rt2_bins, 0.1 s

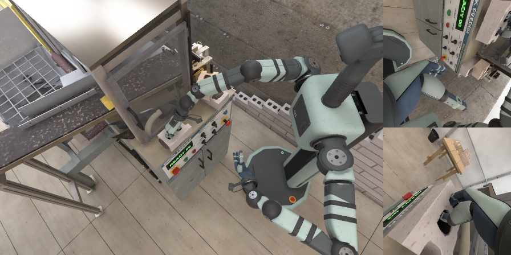R 689 -12 1063, 11 -10 -99, 73 69 1, 13, tips 13 27 104, 19 53 105, 5 53 105, -8 36 47. L 402 134 1132, 9 -95 29, -11 28 95, 81, tips 12 11 103, 18 -89 104, 3 -90 105, -10 -90 102. Camera 523 471 2043, 7 -46 -88, -100 1 -9

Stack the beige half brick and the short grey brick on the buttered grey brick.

0 128 128 128 128 128 128 253 128 128 128 128 128 128 128 128 128 128 128 128 128 128 128 128 128 128 0 128 128 128 128 128 128 128 128 128 128 128 128
